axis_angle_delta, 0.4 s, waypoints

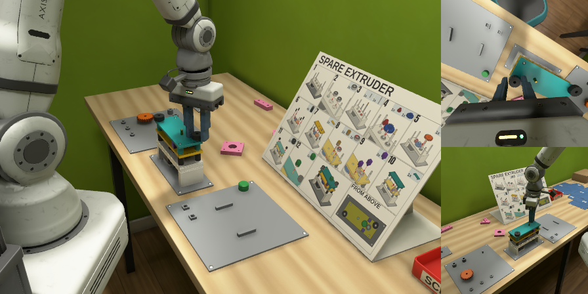R 372 -214 124, 0 0 -100, 36 93 0, 29. Base. Camera -485 -404 568, 87 14 -48, 16 -99 0

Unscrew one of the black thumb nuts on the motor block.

position: 0.0 0.0 0.1; rotation: 0.00 0.00 1.00 1.1; gripper: 1.9
